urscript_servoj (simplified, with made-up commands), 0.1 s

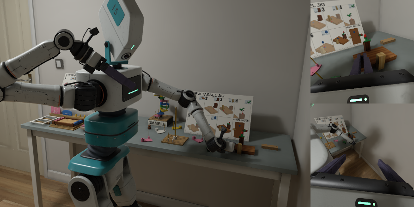R joints 81 137 -16 141 -14 68 -14, 215 -216 1269, 61 52 -60, 66 -75 3, 128. L joints 71 23 -119 61 -150 97 136, 577 435 834, 30 91 -29, 95 -31 0, 10. Torso joints 384. Base. Camera 651 -1123 1435, -32 92 -24, 94 34 1
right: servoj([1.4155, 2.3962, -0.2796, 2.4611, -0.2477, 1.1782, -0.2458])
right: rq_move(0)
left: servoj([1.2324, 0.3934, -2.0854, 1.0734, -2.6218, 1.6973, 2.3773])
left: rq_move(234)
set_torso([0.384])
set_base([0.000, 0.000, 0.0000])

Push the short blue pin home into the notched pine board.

right: servoj([1.3897, 2.3919, -0.2612, 2.4593, -0.2488, 1.1649, -0.2408])
left: servoj([1.2177, 0.3943, -2.0786, 1.0535, -2.6059, 1.6473, 2.3621])
left: rq_move(255)
